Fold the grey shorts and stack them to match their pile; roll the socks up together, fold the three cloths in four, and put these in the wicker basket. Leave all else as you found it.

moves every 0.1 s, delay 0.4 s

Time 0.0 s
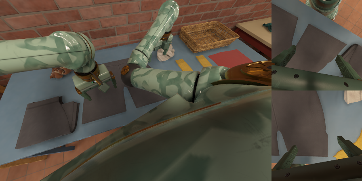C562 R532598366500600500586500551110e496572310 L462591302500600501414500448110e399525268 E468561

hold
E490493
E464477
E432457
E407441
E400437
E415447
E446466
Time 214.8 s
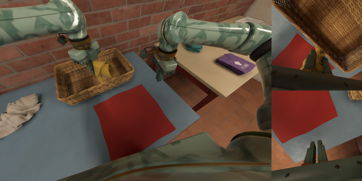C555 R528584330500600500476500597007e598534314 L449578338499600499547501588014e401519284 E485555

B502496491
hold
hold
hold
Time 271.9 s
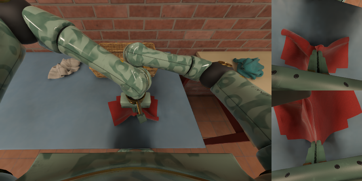C556 R499603328500600500400500500002e568556307 L499603296500600500400500501002e436516310 E500556

R500470507 L500471507
R500472507 L500472506
R500483504 L500482504
R500493501
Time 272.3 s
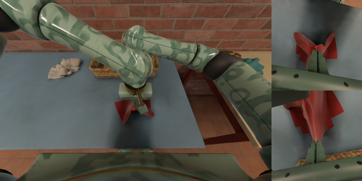C556 R499592331500600500400500501002e567547309 L499592299500600500400500501002e433509308 E500556

hold
hold
hold
hold
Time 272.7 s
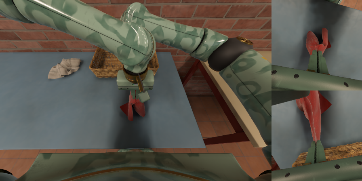C556 R499581334500600500400500500002e566539310 L499582302500600500400500501002e431503305 E500556

hold
hold
hold
hold
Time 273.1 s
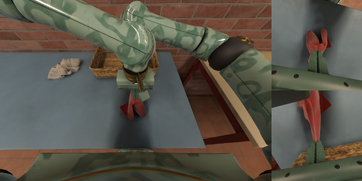C556 R499581334500600500400500500002e566539310 L499582302500600500400500501002e431503305 E500556

hold
hold
hold
hold
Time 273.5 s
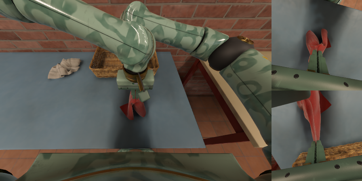C556 R499581334500600500400500500002e566539310 L499582302500600500400500501002e431503305 E500556

hold
hold
R500504496e500507500 L500504496
R499509492 L499508492
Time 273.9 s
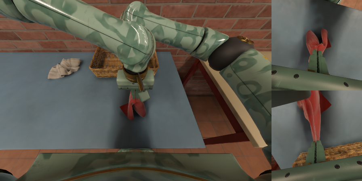C556 R499581334500600500400500500002e566539310 L499582302500600500400500501002e431503305 E500556

R498511492 L498510492
R497511495 L496511494
R491513497500500501500 L491513497500500501500e496508503
R484514499500500503500 L484513499500500503500e491509503
R477514499500500504500 L478514500500500504500
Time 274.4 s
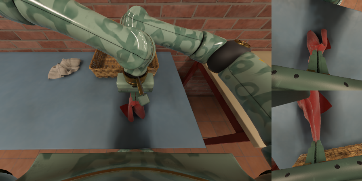C556 R499584332500600500400500500002e566541310 L499584300500600500400500501002e431503305 E500556

R474515499500500504500 L474515499500500504500
R474516499501500504500 L474516499500500504500
R476517499501500504500 L476518499500500504500
R477518499500500504500 L478519499500500504500
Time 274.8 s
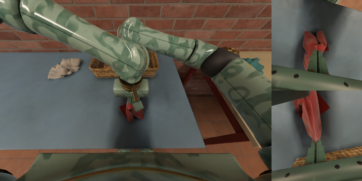C556 R494590331497600500400497500002e564546310 L494590299497600500400497501002e429506307 E500556

R478519499500500505500 L478519499500500504500
R478519499501500505500 L478518499500500504500
R480518499501500504500 L480518499500500504500
R482517499500500504500 L482518499500500504500
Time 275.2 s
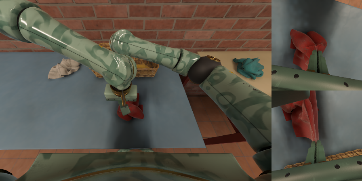C556 R483597331492600500400492500002e556553309 L483597299492600500400492501002e424510307 E500556

R483517499500500504500 L484517499500500503500
R485517500500500503500 L485516500501500503500
R485516500501500503500 L485516499501500503500
R487514499501500504500 L487515499500500503500
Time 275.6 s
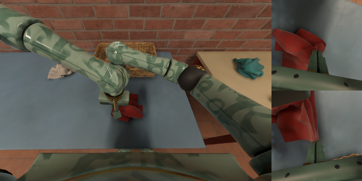C556 R474605331486599500401486500002e549560306 L474606299486599500401486501002e420514308 E500556

R489513499 L489513499500500503500
R490511499500501502500 L490511499
R491509499 L491509500500500501500
R493508499 L493508499
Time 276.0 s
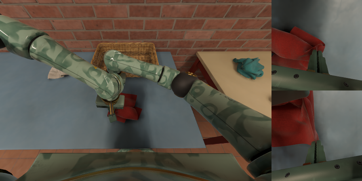C556 R467613331482598500402482500002e544565303 L467613299482598500402482500002e418519308 E500556

R494506500 L495506499
R497503500 L497503500
hold
hold
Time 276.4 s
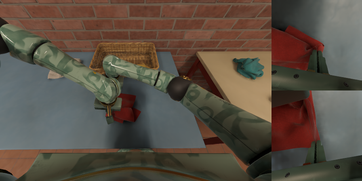C556 R463618331479598500402479501002e541568301 L463618299479598500402479500002e416522309 E500556

L500500499
hold
hold
R500500500500500500520 L500500500500500500520
hold
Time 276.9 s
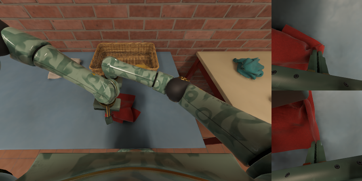C556 R462619331479598500402479501002e539569301 L462619299479598500402479500002e415523308 E500556

R500499499
R500499499
hold
hold
hold
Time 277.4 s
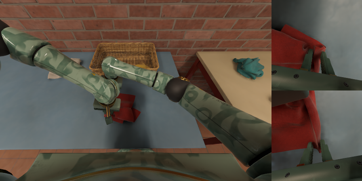C556 R462619332479598500402479501022e539569301 L462619299479598500402479500022e415523308 E500556

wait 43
R500499499500500500522 L500500499500500500522
hold
hold
R500500500
hold
hold
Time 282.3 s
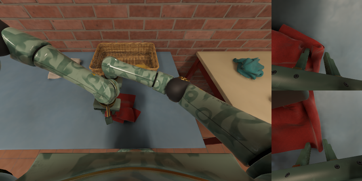C556 R462619331479598500402479501044e539569301 L462619299479598500402479500044e415523308 E500556

hold
R501493500500500499500 L501492500500500498500
R502486500500500498500 L501486500500500496500
R503483499500499497500 L501484499500500495500
R503485499500499496503 L501484499500500495500
R504486500500500497500 L501485500500500496500e485495493
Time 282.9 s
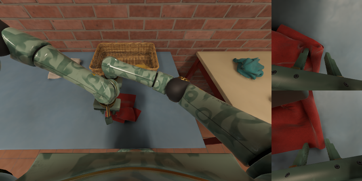C556 R462619331479598500402479501044e539568300 L462619299479598500402479501044e415523308 E500556

R505486500500501497500 L500486500500500496500
R506487500500507497500 L499487500500504497500
R508488499499513498500 L498488500500508498500
R512488499499516498500 L497489500500510499500
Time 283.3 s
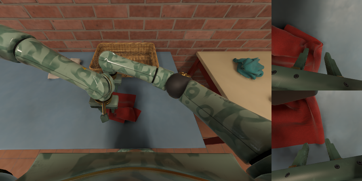C556 R463612331484599500401484500047e538565302 L462612299487599500401487501044e409519306 E500556

R515489499499516498500 L496489500499511499500
R517489498499516498497 L494489500499511499500
R520489498498516498500 L493489501500510499500
R524489498498516498500 L492489501500510498500
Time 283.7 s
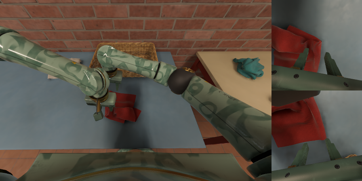C556 R466607331487599501402487513047e540561304 L462607299491600501401491508044e404517303 E500556

R527489498499516498500 L490490501499510498500
R529489497499516498500 L488490501499510499500
R532489497498516498500 L487490502500511499497
R536490496498516498500e532491502 L486491502500511499500
